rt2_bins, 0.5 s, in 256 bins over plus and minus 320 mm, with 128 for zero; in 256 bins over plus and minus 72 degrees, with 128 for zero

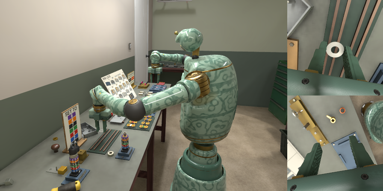R 396 -397 199, 0 0 -100, -97 26 0, 50. L 577 260 64, 0 -1 -100, -100 0 0, 30. Base. Camera 134 1109 558, 22 -93 -30, -97 -23 0

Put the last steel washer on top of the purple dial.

0 128 128 128 128 128 128 139 100 143 153 128 128 128 197 128 128 128
